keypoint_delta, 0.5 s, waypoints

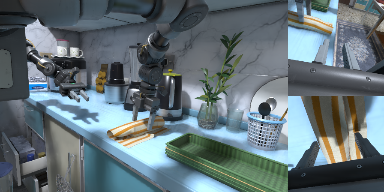R 4 250 725, -12 99 11, 70 16 -70, 81. L -263 173 779, 67 31 -67, -70 -1 -71, 31. Camera 297, 1 19 98, 100 -5 0

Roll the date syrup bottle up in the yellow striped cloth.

R483504515532519471524488479 L500499499500501500500501500
